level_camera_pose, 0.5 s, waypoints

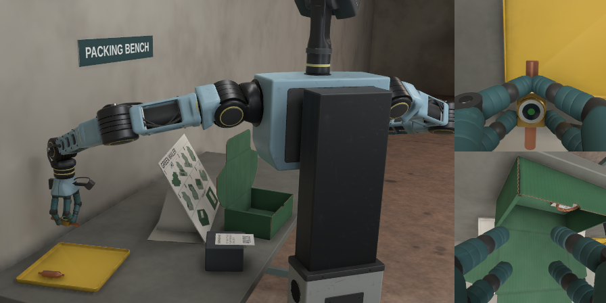R 318 521 1752, -74 68 -5, 4 -2 -100, 35, tips 19 -26 131, 19 26 131, -19 25 131, -19 -25 131. L -473 598 1427, 0 100 0, -16 0 -99, 0, tips 19 7 128, 19 -4 129, -19 -18 130, -19 20 131. Base. Camera 1493, 0 26 97, 100 -2 0
R579630688426568495504498400035t500500500i500500500m500500500r500500500 L382649607500600500484500401000t500500500i500500500m500500500r500500500 B500500500

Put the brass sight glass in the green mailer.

R580630688426568495504498400035t500500499m500500499 L426649601500600500478500402000t500490495i500517489m500523490r500476490
